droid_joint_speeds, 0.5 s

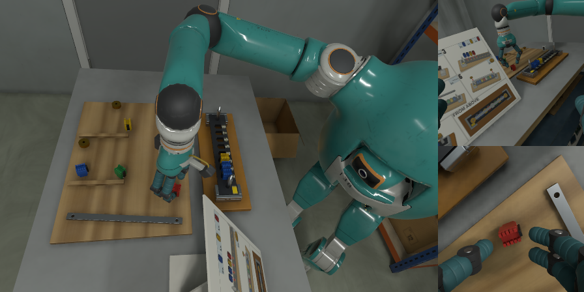R joints 95 84 -57 104 -83 95 -152, 503 -322 903, 0 -1 -100, 97 26 0, 36, tips 0 -27 145, 12 26 147, -12 25 146. L joints 47 50 22 123 -63 77 -132, 419 159 1070, 15 -97 -20, -96 -9 -28, 126, tips 0 75 145, 12 -74 147, -12 -74 147. Torso joints 380. Base. Camera 716 -93 1439, -53 -34 -78, -68 72 15

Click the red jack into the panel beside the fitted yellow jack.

[-0.04, 0.00, 0.00, 0.02, -0.03, -0.04, 0.00, 0.88, 0.000, 0.020, -0.003, 0.000, -0.020, -0.001, 0.000, -0.017, -0.001, 0.01, 0.01, 0.00, 0.00, 0.00, 0.00, 0.01, 0.00, 0.000, 0.000, 0.000, 0.000, 0.000, 0.000, 0.000, 0.000, 0.000, -0.002, 0.000, 0.000, 0.000]
